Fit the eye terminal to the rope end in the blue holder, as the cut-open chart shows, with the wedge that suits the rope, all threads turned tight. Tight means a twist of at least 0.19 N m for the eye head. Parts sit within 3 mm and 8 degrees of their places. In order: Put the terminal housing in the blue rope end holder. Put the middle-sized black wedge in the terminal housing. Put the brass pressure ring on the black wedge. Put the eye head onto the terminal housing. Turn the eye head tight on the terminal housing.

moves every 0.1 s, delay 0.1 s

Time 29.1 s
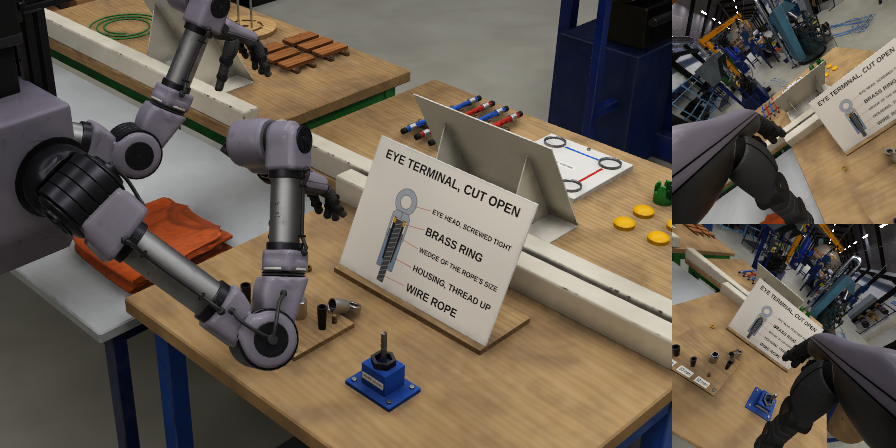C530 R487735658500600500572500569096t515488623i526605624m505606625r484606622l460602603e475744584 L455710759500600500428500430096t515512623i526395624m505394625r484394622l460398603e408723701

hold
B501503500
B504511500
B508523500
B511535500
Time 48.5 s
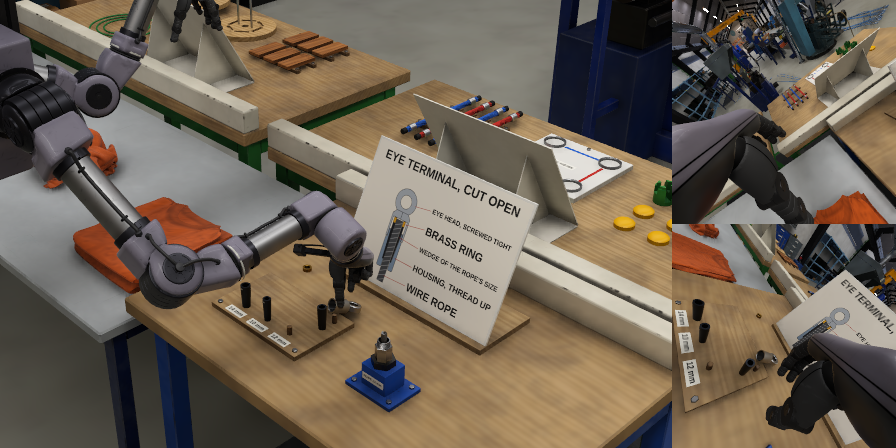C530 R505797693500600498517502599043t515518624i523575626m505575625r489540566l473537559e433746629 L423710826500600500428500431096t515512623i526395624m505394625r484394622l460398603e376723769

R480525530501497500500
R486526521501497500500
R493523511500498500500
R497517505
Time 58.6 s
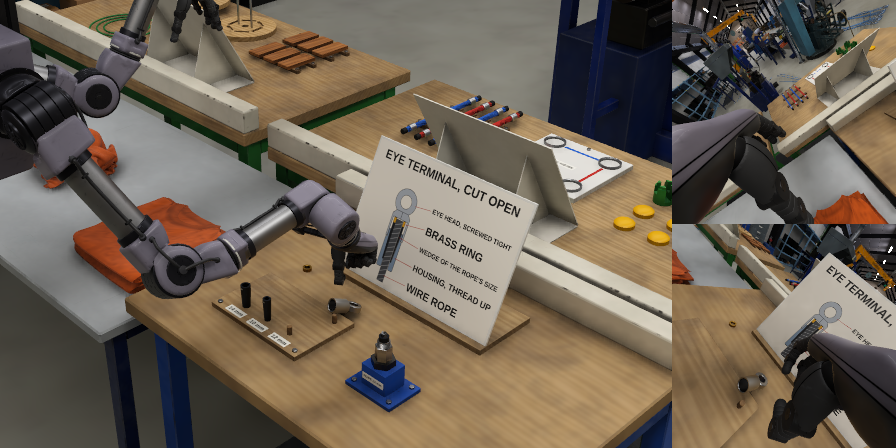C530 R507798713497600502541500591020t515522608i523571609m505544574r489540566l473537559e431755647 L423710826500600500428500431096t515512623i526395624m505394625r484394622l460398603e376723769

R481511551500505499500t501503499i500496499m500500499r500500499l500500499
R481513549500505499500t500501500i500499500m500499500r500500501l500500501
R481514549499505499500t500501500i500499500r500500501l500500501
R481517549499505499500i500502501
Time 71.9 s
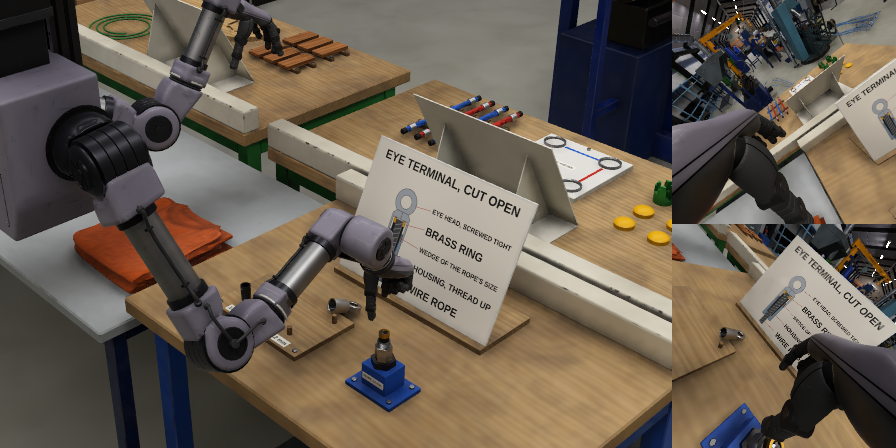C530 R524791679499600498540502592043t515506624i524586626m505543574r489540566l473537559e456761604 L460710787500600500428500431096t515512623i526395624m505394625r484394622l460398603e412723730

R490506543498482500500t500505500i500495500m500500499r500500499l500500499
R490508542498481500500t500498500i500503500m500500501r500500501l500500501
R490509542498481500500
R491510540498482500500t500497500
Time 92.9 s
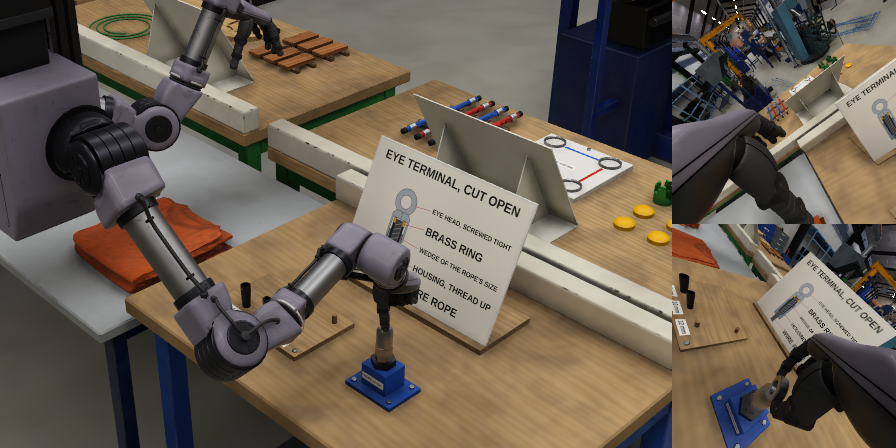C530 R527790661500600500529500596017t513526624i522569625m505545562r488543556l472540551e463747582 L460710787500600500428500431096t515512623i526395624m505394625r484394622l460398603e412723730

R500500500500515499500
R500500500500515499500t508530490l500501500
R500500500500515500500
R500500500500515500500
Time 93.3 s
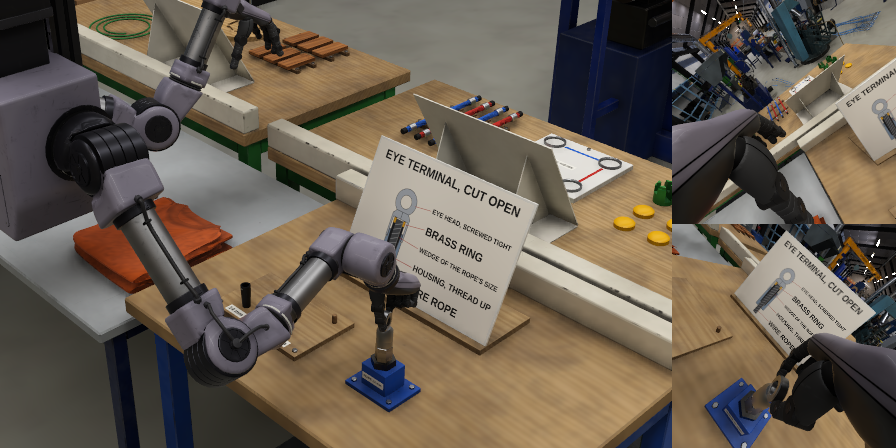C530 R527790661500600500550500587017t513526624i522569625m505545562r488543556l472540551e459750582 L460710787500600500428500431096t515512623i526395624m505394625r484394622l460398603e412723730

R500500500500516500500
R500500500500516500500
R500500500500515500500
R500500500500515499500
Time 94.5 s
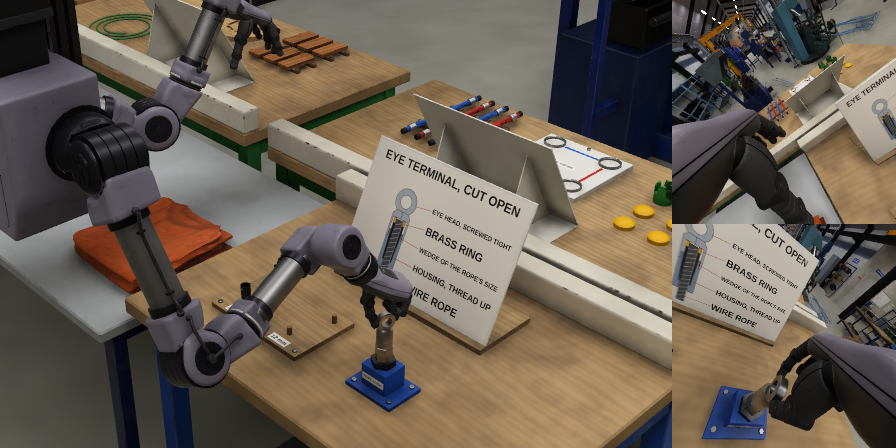C530 R526790661500600501593500536017t515525624i522569625m505545562r488543556l472541551e446764598 L460710787500600500428500431096t515512623i526395624m505394625r484394622l460398603e412723730

R500500500499516500500
R501500500500515500500
R501500500500515500500
R500500500499516500500
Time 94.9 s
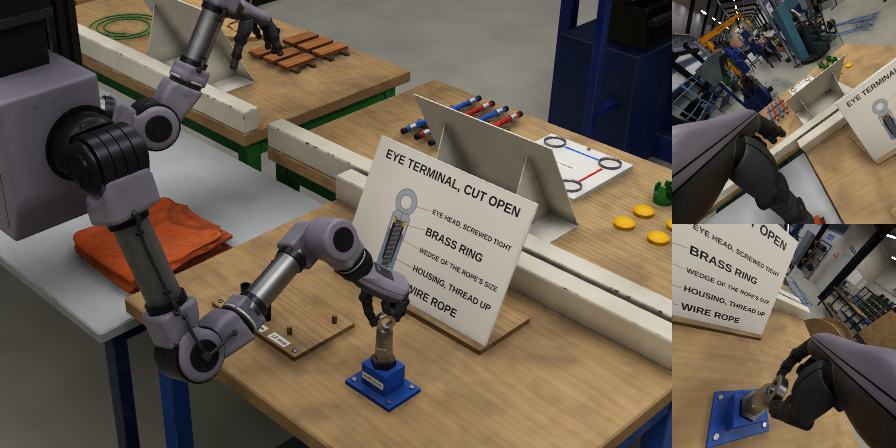C530 R526790661500600501599500515017t515525624i522569625m505545562r488543556l472541551e443768606 L460710787500600500428500431096t515512623i526395624m505394625r484394622l460398603e412723730

R500500500499516500500
R500500500500515499500
R501500500500515499500
R501500500500515500500
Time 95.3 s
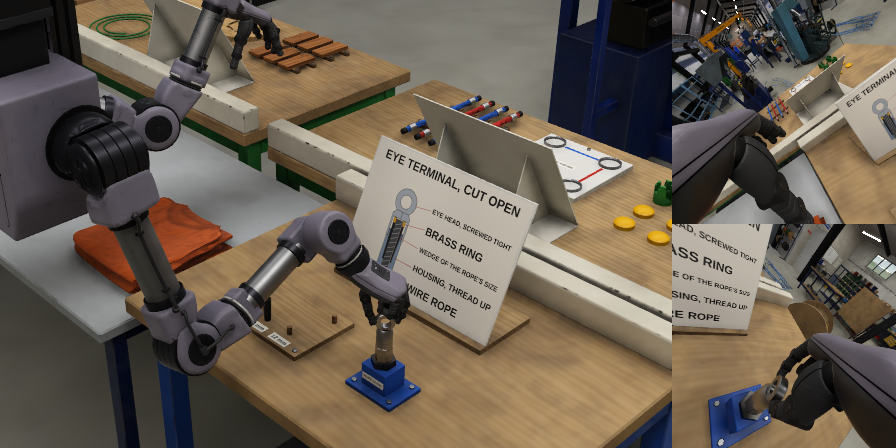C530 R526790661500600501600500492017t515525624i522569625m505545562r488543556l472541551e441770615 L460710787500600500428500431096t515512623i526395624m505394625r484394622l460398603e412723730

R501500500499516500500
R500500500499516500500
R500500500500516500500
R501500500500515500500
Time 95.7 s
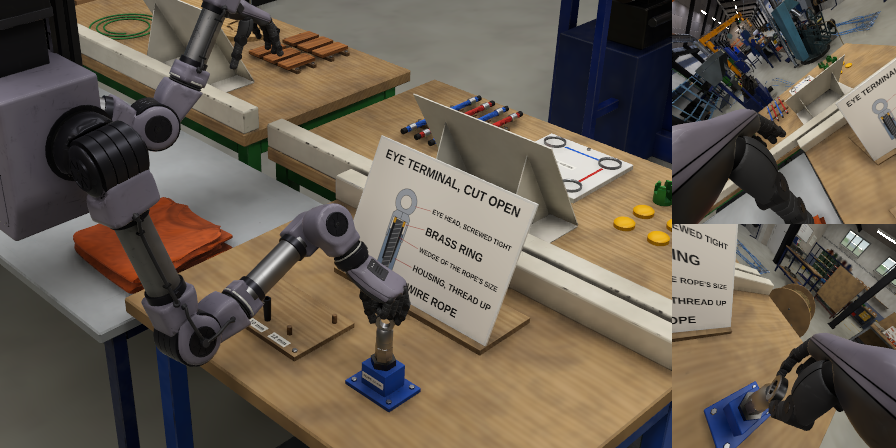C530 R525790661500600500595500469017t515525624i522569625m505545562r488543556l472541551e440770623 L459710787500600500428500431096t515512623i526395624m505394625r484394622l460398603e412723730

R500500500500515500500
R500500500499516500500
R500500500499516500500
R501500500500516500500
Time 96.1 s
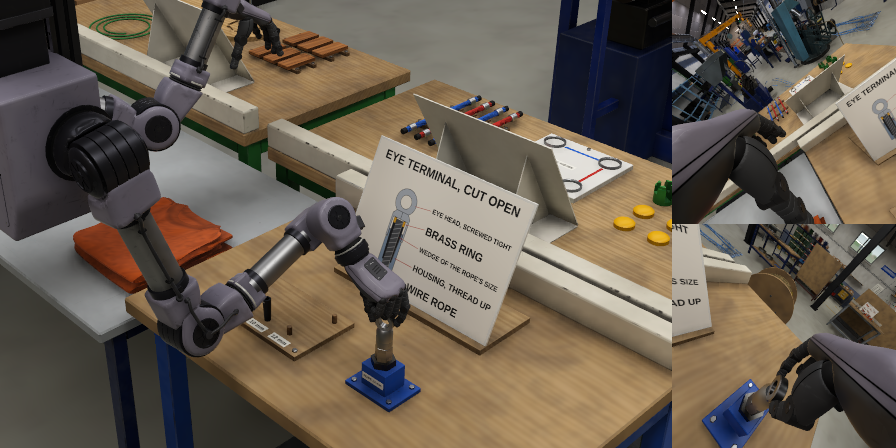C530 R525790661500600500586500449017t514525624i522569625m505545562r488543556l472541551e441770629 L460710787500600500428500431096t515512623i526395624m505394625r484394622l460398603e412723730

R501500500500516500500
R500500500500513500500
R500500499499510500500
R500500499499507500500
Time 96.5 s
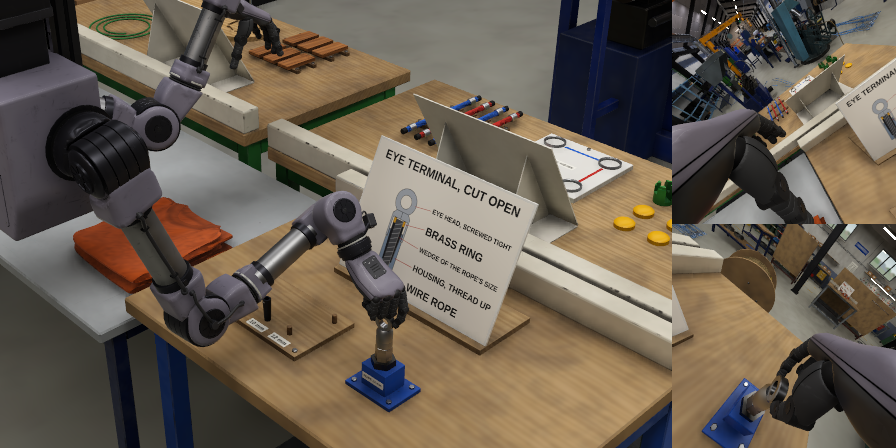C530 R525790661500600501573500432017t513525624i522569625m505545562r488543556l472541551e443769634 L460710787500600500428500431096t515512623i526395624m505394625r484394622l460398603e412723730

R501500499500506500500
R501500499500505500500
R500500499500505500500
R500500499500505500500t511530489
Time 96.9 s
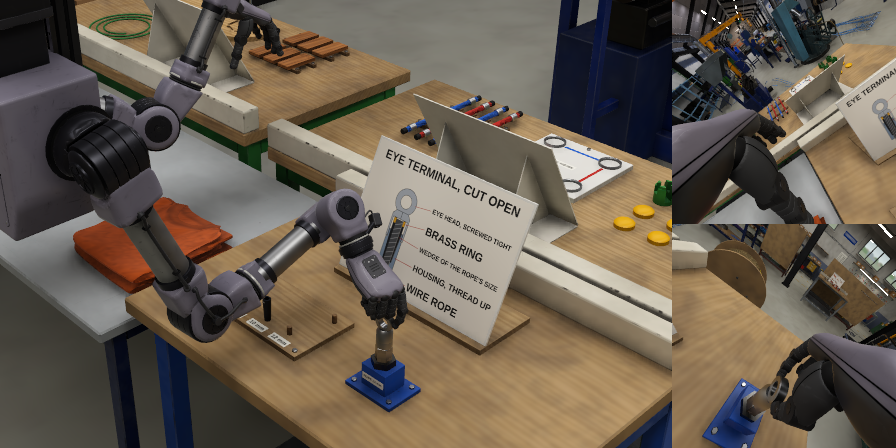C530 R525790661500600500567500426017t512525624i522568625m505545562r488543556l472541551e444768636 L460710787500600500428500431096t515512623i526395624m505394625r484394622l460398603e412723730

R500500499500505500500
hold
R500500499499503500500
R500500499499503500500
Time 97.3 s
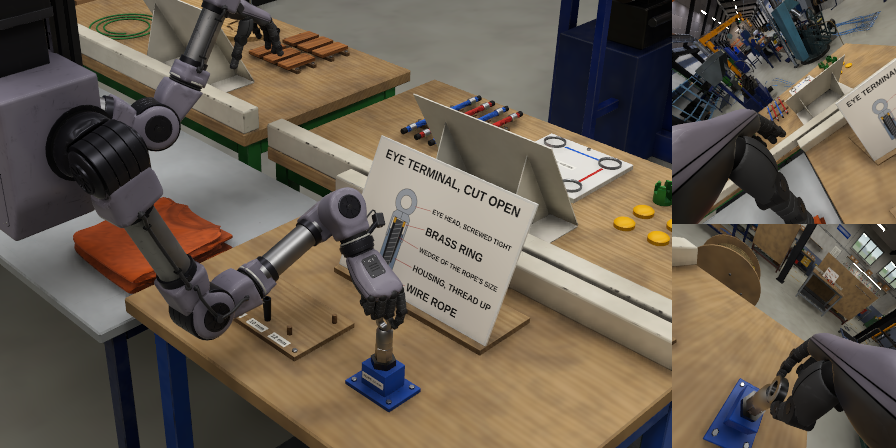C530 R525790661500600501563500423017t513525624i522569625m505545562r488543556l472541551e444768637 L460710787500600500428500431096t515512623i526395624m505394625r484394622l460398603e412723730

R500500499500503500500
R500500499500503500500
hold
hold
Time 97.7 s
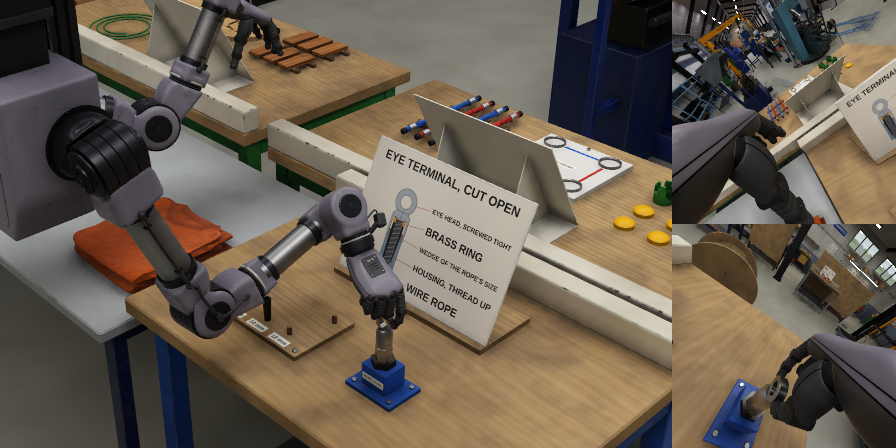C530 R525790661500600500561500421017t513525624i522569625m505545562r488543556l472541551e445767638 L460710787500600500428500431096t515512623i526395624m505394625r484394622l460398603e412723730

Rt509524493i498478493
Rt503508498i499492498
Rt500499500i500501500
R500500499500499500500
R501500499500490500500t501500500i500501500
R501499498500480500500t501500500i500501500
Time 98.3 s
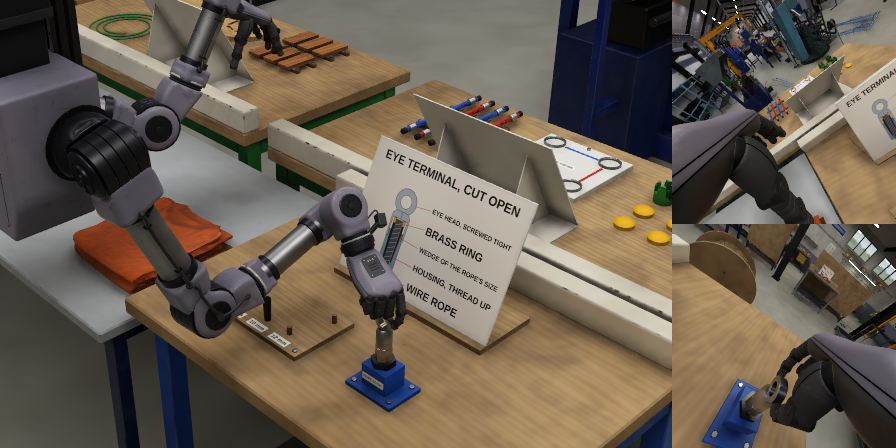C530 R525790661500600500561500421020t512522624i523570625m505545562r488543556l472541551e445767638 L460710787500600500428500431096t515512623i526395624m505394625r484394622l460398603e412723730

R501499498500474500500t501499500i500503500
R501500499500470500500t501494500i501506500m500499503r500499503l500499502
R501500499500468500500t502490499i501510500m500498507r500499505l501498505
R501500499500468500500t502490500m500499509r500499505l501497505
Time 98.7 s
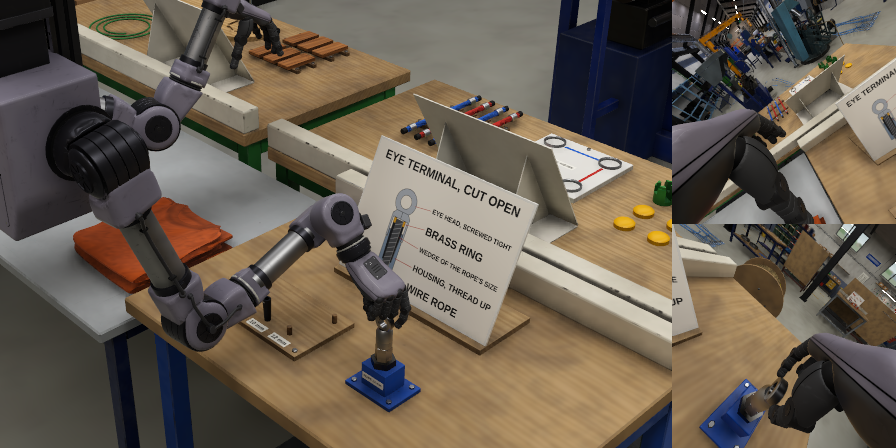C530 R526790660500600500584500446025t513519624i523573625m505545563r488543557l472540551e441770630 L460710787500600500428500431096t515512623i526395624m505394625r484394622l460398603e412723730

R501500500500466500500t501496500i500504500r500499505l500498505
R501500500501464500500m500500505r500499504l500499504
R501499500501463500500m500500503r500499504l500500503
R501499500501463500500t500501500
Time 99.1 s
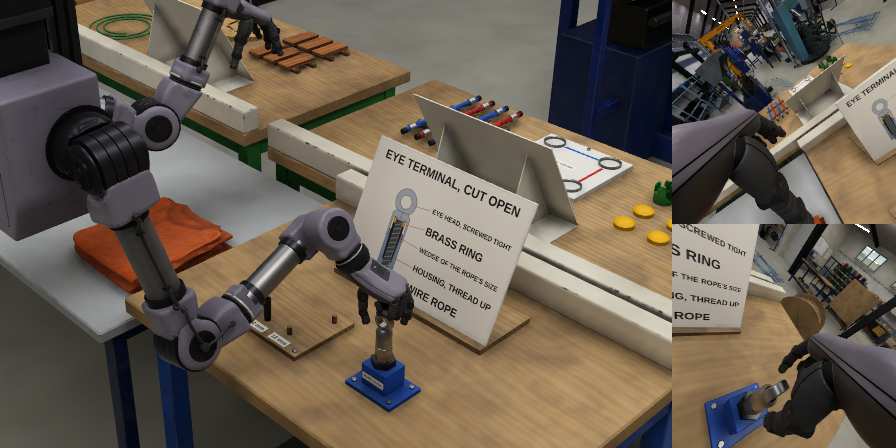C530 R526790660500600499600500492036t515511624i524581625m505543572r489541564l473537558e441770615 L460710787500600500428500431096t515512623i526395624m505394625r484394622l460398603e412723730

R501499501501462500500
R501500501501461500500
R501500501501461500500
R500500501501461500500
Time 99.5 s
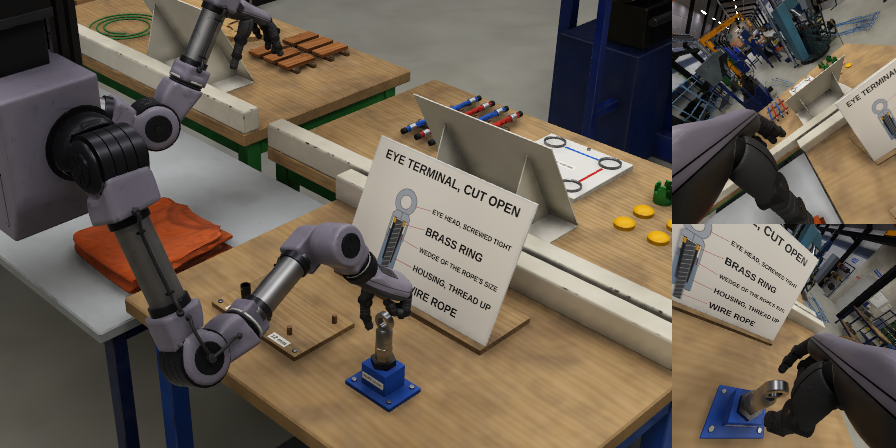C530 R526790660500600499590500544035t515512624i524581625m505543574r489540566l473537559e447763595 L460710787500600500428500431096t515512623i526395624m505394625r484394622l460398603e412723730

R500499501501462501500
R501499501501462501500
R501499501501461501500
R501499501501463501500
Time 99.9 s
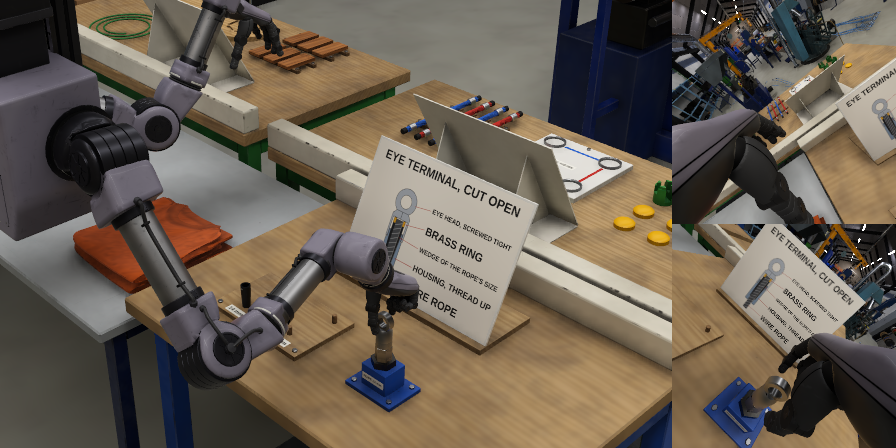C530 R526790661500600499552501585035t515512624i524581625m505543574r489540566l473537559e458751583 L460710787500600500428500431096t515512623i526395624m505394625r484394622l460398603e412723730

R500499501501463501500
R501499502501464500500
R500500502501465500500
R500500502500466501500
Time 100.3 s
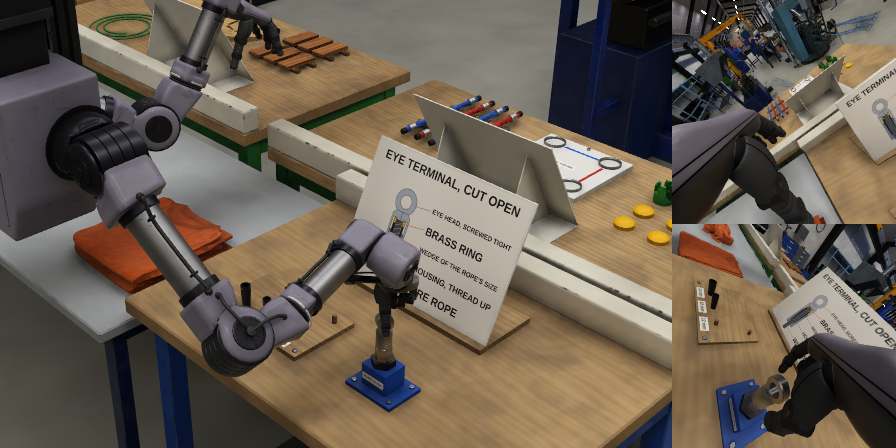C530 R527790661501600500502500600035t515512624i524581625m505543574r489540566l473537559e467746585 L460710787500600500428500431096t515512623i526395624m505394625r484394622l460398603e412723730

R500500501500468501500
R500499501500470501500
R499500500499471500500
R499500501499475500500
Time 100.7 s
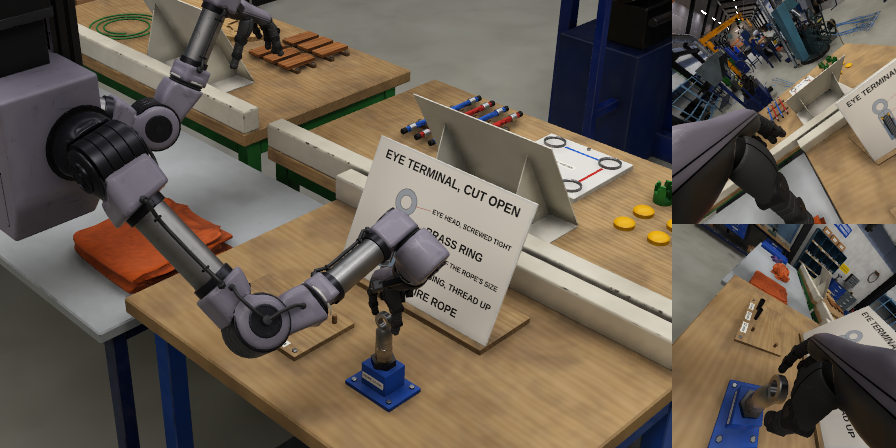C530 R527790662500600501456499590035t515512624i524581625m505543574r489540566l473537559e472747598 L460710787500600500428500431096t515512623i526395624m505394625r484394622l460398603e412723730

R499500501499484500500
hold
hold
hold
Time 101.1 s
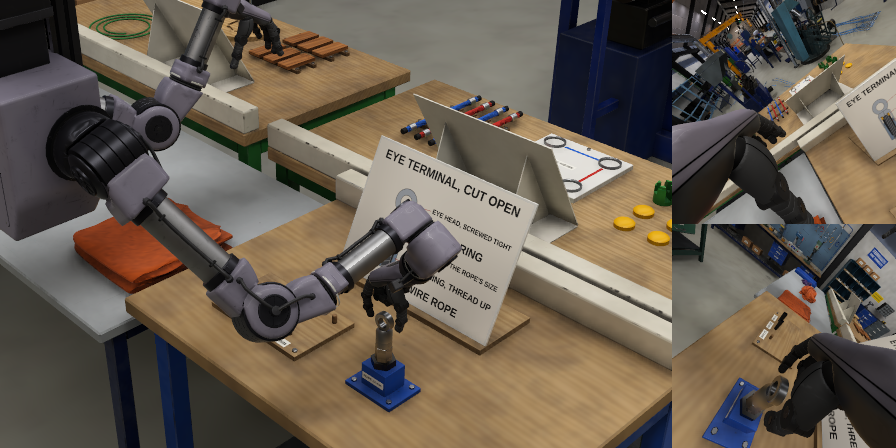C530 R526790662500600500436500577035t515512624i524581625m505543574r489540566l473537559e475748606 L460710787500600500428500431096t515512623i526395624m505394625r484394622l460398603e412723730

Rt500501500i500498500
Rt500504500i500495500
hold
Rt500504500i500495500
Rt500504500i500496500
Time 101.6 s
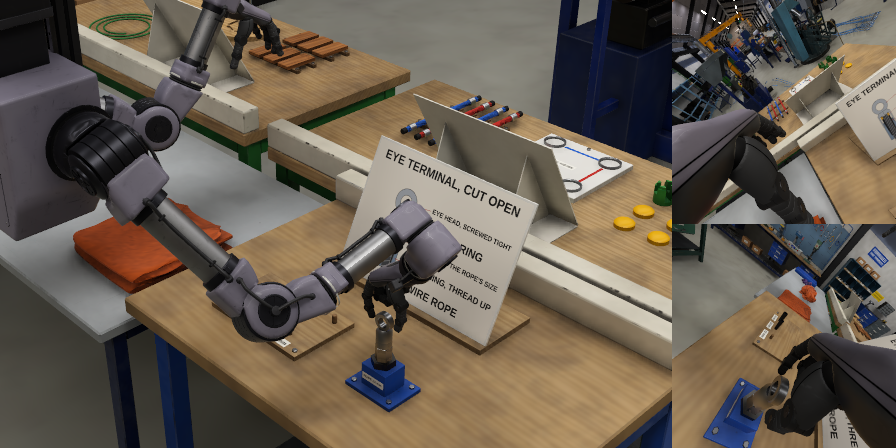C530 R526790662500600500436500577030t515515624i523577625m505543574r489540566l473537559e475748607 L460710787500600500428500431096t515512623i526395624m505394625r484394622l460398603e412723730

Ri500496500
Rt500503500i500496500
Rt500504500i500496500
Ri500499500
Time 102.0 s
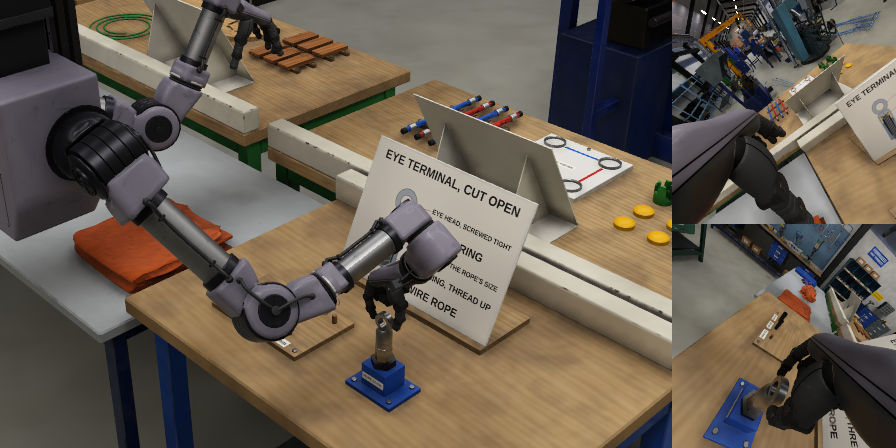C530 R526790662500600500436500577024t515519624i523572625m505543574r489540566l473537559e475748607 L460710787500600500428500431096t515512623i526395624m505394625r484394622l460398603e412723730

Rt500504500i500501500
Rt500504500
Rt500504500
Rt500499500i500499500
Rt501510498i499488498m500500499r500500499l500500499
Rt502522494i498477493m500500497r500500497l500500498
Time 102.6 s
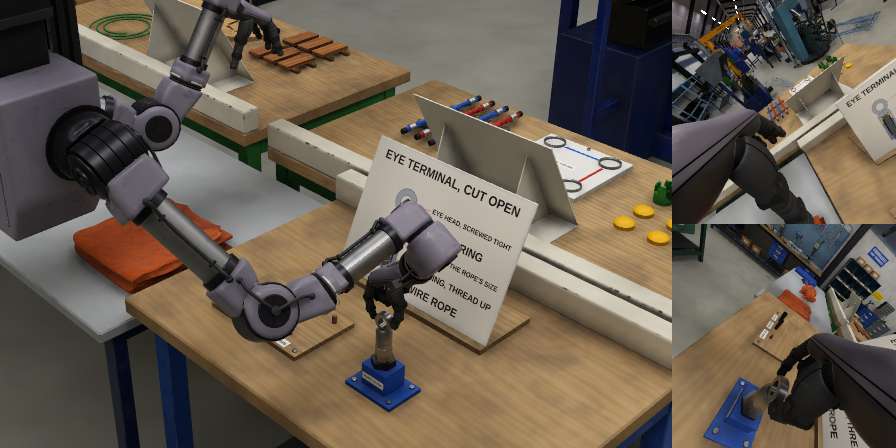C530 R526790662500600500436500577020t515523624i523573626m505543574r489540566l473537559e475748607 L460710787500600500428500431096t515512623i526395624m505394625r484394622l460398603e412723730

Rt503530490i498471489l500500497
Rm500500497r500500497
Rt505530489i498471489m500500497r500500497l500500498
Rm500500497l500500498
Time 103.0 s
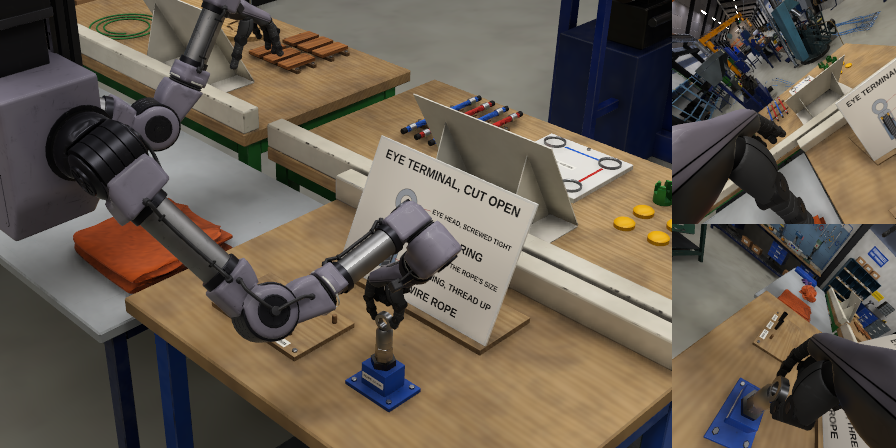C530 R526790662500600500436500577016t513526624i522569625m505543571r489541563l473537556e475748607 L460710787500600500428500431096t515512623i526395624m505394625r484394622l460398603e412723730

Rm500500497r500500497l500500498
hold
R500499501500501500500m500500497r500501497l500501498
R501500501500506500500
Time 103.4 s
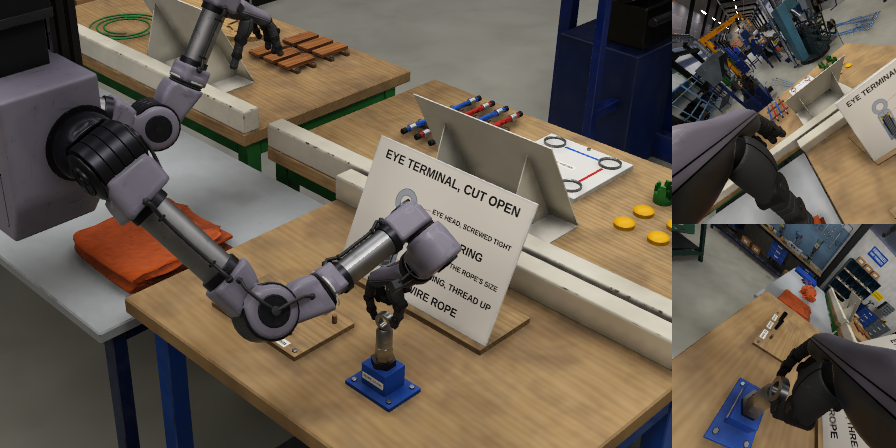C530 R526790662500600500436500577016t513526624i523570625m505543567r489541559l473537554e475748607 L460710787500600500428500431096t515512623i526395624m505394625r484394622l460398603e412723730

R501500501500511500500m500500497r500501498l500501498
R501500500501516500500
R501500500501519500500
R501500501500520500500t508529489m500501499r500501499l500501499
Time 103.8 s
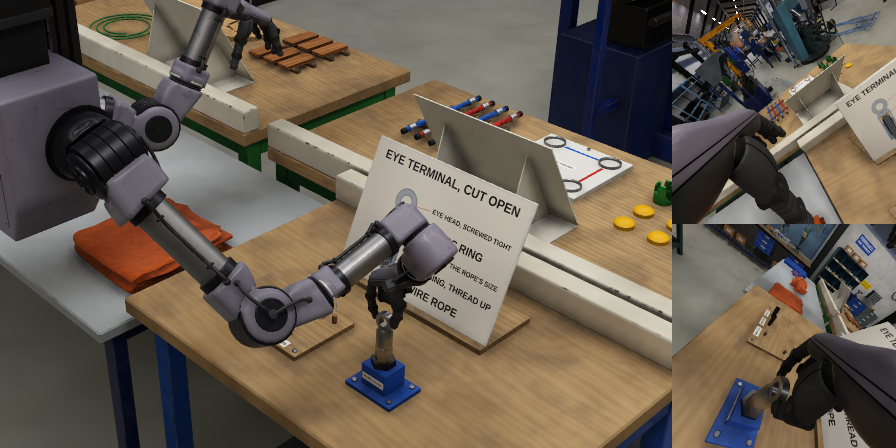C530 R526790662500600500448500585015t512526624i522569625m505544564r488542557l473539552e473748602 L460710787500600500428500431096t515512623i526395624m505394625r484394622l460398603e412723730

R502500501500520500500
R502500501501515500500t512529490m500501499l500501499
R502500501501509499500
R501499501500497500500
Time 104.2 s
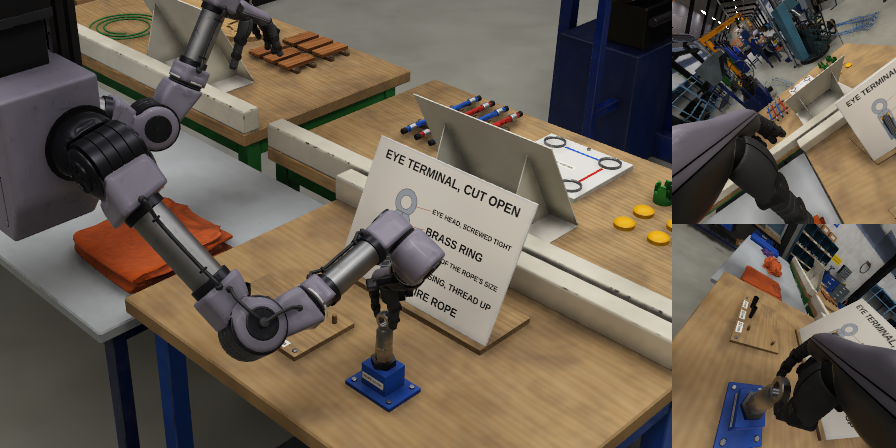C530 R526790662499600500470500595015t509526623i522569625m505545563r488543556l472540551e471747594 L459710787500600500428500431096t515512623i526395624m505394625r484394622l460398603e412723730

Rt514530489
hold
hold
hold
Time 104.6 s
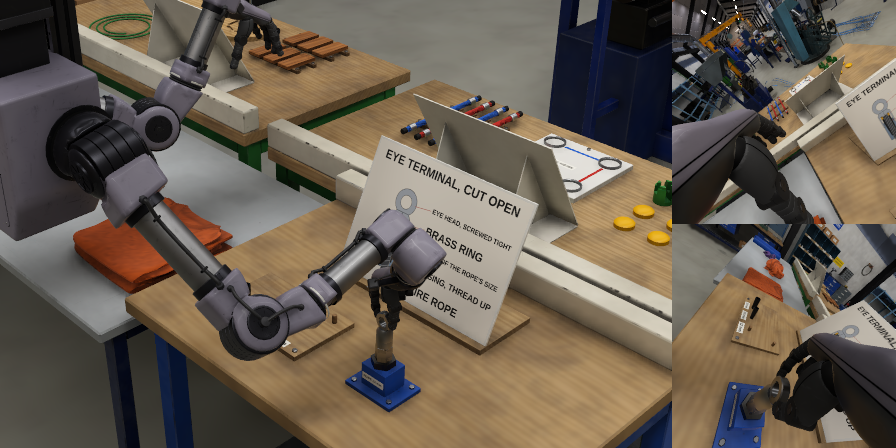C530 R526790662499600500467500594016t510526624i522569625m505545562r488543556l472540551e471747595 L460710787500600500428500431096t515512623i526395624m505394625r484394622l460398603e412723730

Rt508519495i498482494
Rt502503499i500497499
Rt500499500i500501500
hold
Rt501500500i500501500
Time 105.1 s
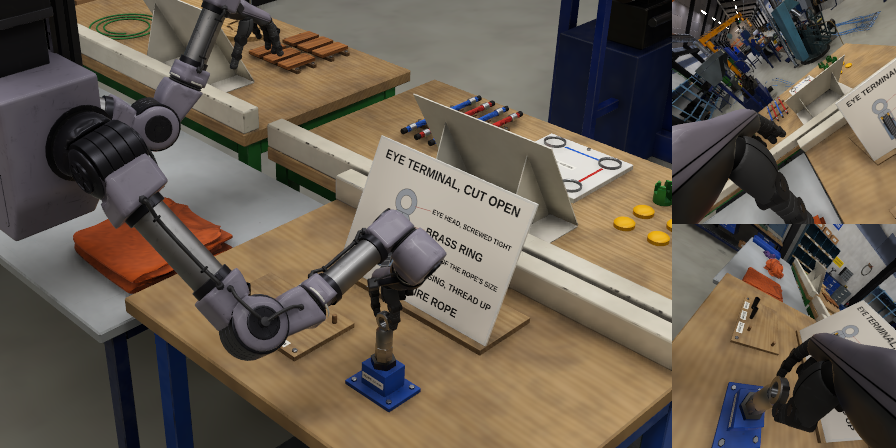C530 R526790662499600500467500594019t510524624i523571625m505545562r488543556l472540551e471747595 L460710787500600500428500431096t515512623i526395624m505394625r484394622l460398603e412723730

Rt501500500
Rt500497500i500503500
Rt502491500i501508500m500499505r500498504l500499503
Rt504489500i501511500m500498507r500499505l500499504
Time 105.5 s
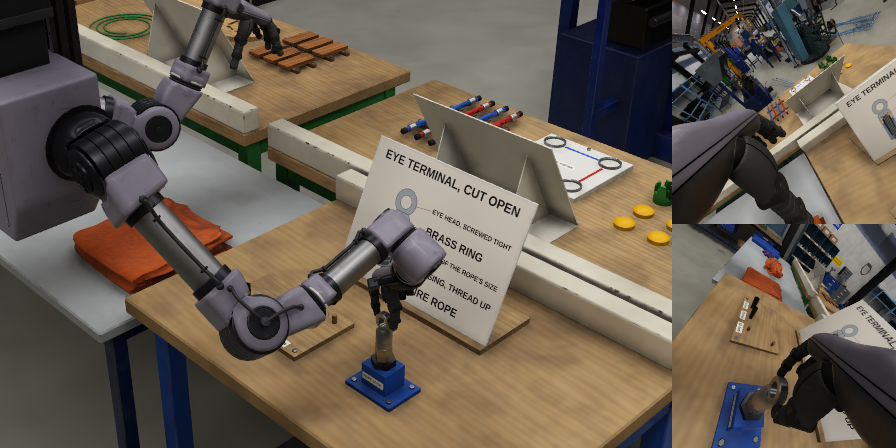C530 R526790662499600500468500595022t510522624i523573625m505545563r488543556l472540551e471747595 L460710787500600500428500431096t515512623i526395624m505394625r484394622l460398603e412723730

Rt504489500i501511500m500498508r500499505l500499505
Rt503492500m500500506r500499506l500499505
Ri500503500m500501504l500499504
Ri500499500m500501503r500499504l500499503
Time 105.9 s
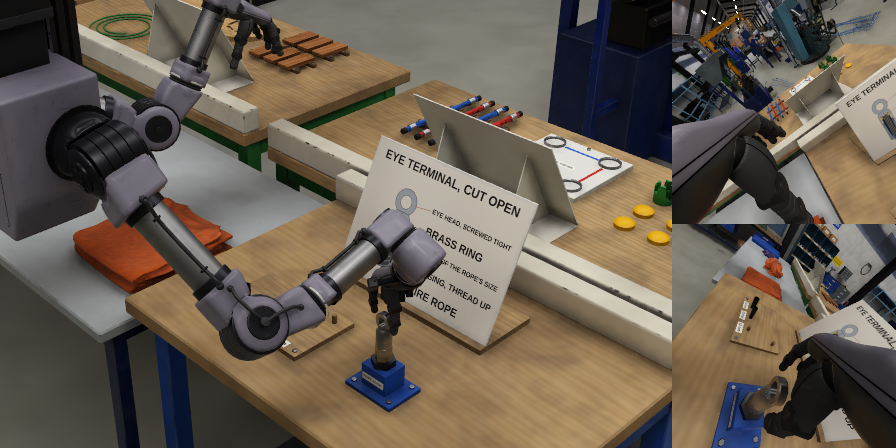C530 R526790662499600500468500595040t515509624i524585625m505543572r489540563l473538557e471747595 L460710787500600500428500431096t515512623i526395624m505394625r484394622l460398603e412723730

Ri500499500
R500498500
R500492500
R500484500
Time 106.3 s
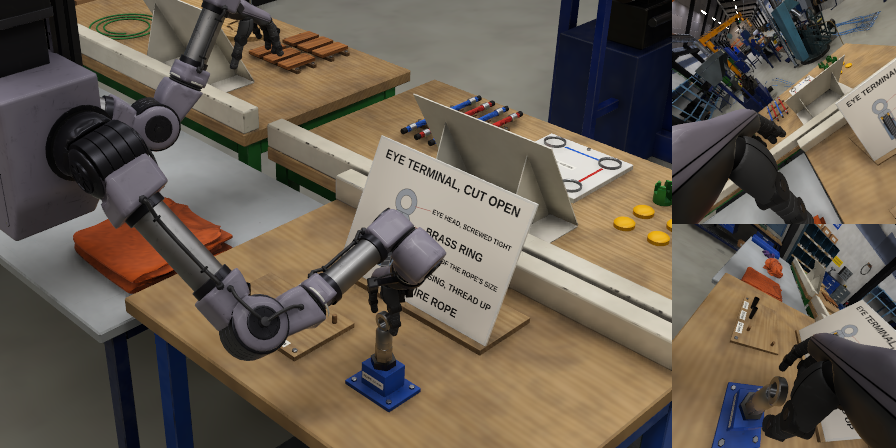C530 R526789662499600500468500595042t515508624i524584625m505544574r489540566l473537559e471747595 L460710787500600500428500431096t515512623i526395624m505394625r484394622l460398603e412723730

R499476499
R496469499
R492464499
R489464500
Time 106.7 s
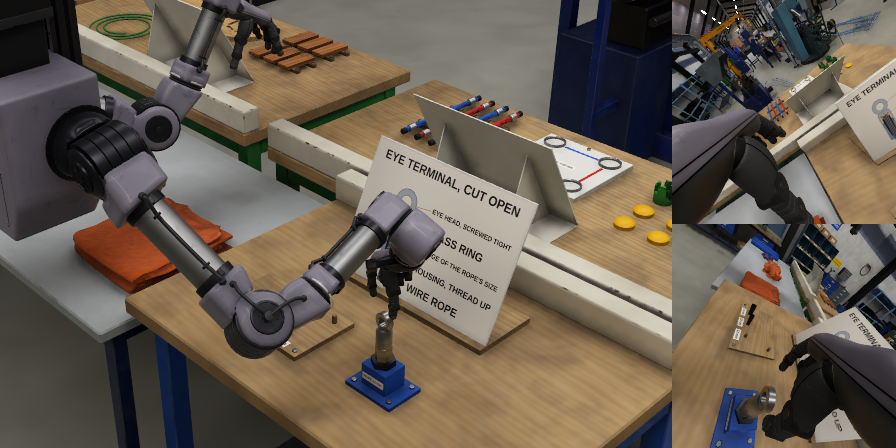C530 R525778662499600500468500595042t515508624i524584625m505544574r489540566l473537559e473742591 L460710787500600500428500431096t515512623i526395624m505394625r484394622l460398603e412723730

R489468500
R492476500
R496488500
hold
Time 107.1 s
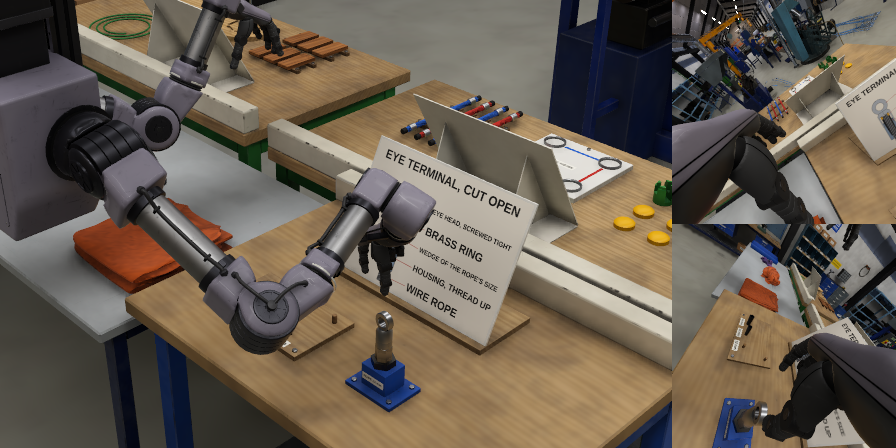C530 R521766662500600500468500595042t515508624i524584625m505544574r489540566l473537559e476734584 L460710787500600500428500431096t515512623i526395624m505394625r484394622l460398603e412723730

hold
hold
hold
hold
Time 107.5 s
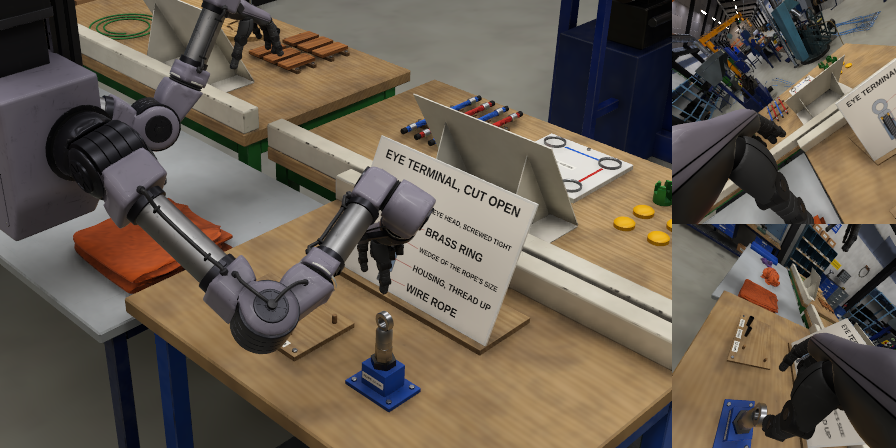C530 R521766662499600500468500595042t515508624i524584625m505544574r489540566l473537559e476734584 L460710787500600500428500431096t515512623i526395624m505394625r484394622l460398603e412723730

hold
hold
hold
hold
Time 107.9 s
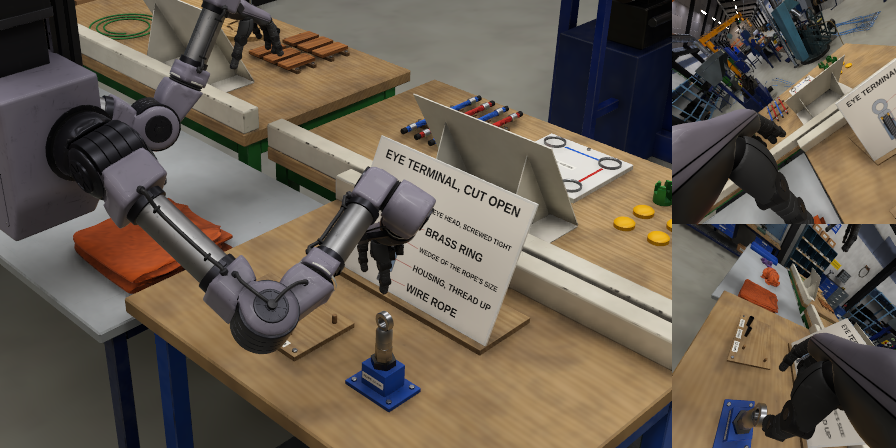C530 R521766662499600500468500595042t515508624i524584625m505544574r489540566l473537559e476734584 L460710787500600500428500431096t515512623i526395624m505394625r484394622l460398603e412723730

done
